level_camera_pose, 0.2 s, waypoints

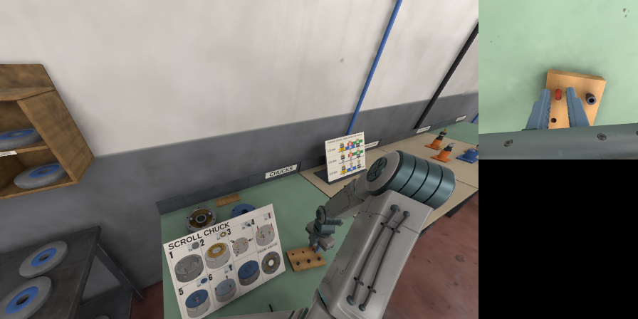R 343 731 406, 0 100 0, 41 0 -91, 20. Base. Camera 772, 0 53 85, 100 0 0
R586683352500600500541500409020 B500500500

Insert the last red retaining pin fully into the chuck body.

R586683352500600500541500409000
